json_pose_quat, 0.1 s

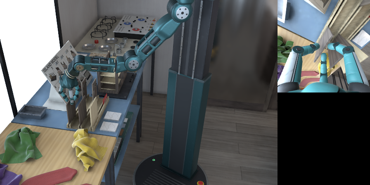R 447 -420 152, 0 -1 -100, -41 91 -1, 27, tips 0 -22 153, 19 11 152, -19 11 152. Base. Camera 1406 690 1120, -69 -48 -54, -58 82 1
{"arm": {"position": [0.447, -0.420, 0.152], "rotation": [0.000, 0.210, -0.978, 0.003], "gripper": 0.027, "thumb": [0.000, -0.022, 0.153], "index": [0.019, 0.011, 0.152], "middle": [-0.019, 0.011, 0.152]}, "base": [0.000, 0.000, 0.000]}

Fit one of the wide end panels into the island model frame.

{"arm": {"gripper": 0.020, "thumb": [0.000, -0.017, 0.153], "index": [0.015, 0.009, 0.152], "middle": [-0.015, 0.009, 0.152]}}
